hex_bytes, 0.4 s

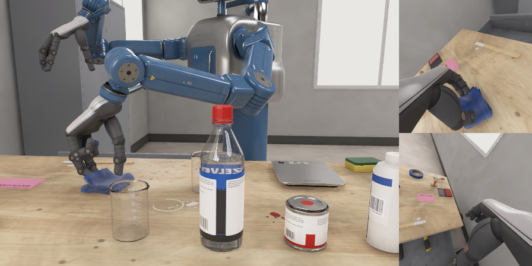R -489 -26 1257, 0 100 0, -77 0 -64, 136, tips 21 -15 175, 30 148 177, 6 149 178, -18 150 173, -40 147 146. L -250 248 824, 16 99 -6, 95 -17 -28, 56, tips 21 -28 176, 33 -105 178, 9 -105 178, -14 -57 94, -30 -55 85. Camera 1199, 0 18 98, 100 0 0

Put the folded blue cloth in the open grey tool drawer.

8018008008008008000008008008008008008008008008008008008008008008008027317CC85880A801966800800800800800800800800800800800800800800800
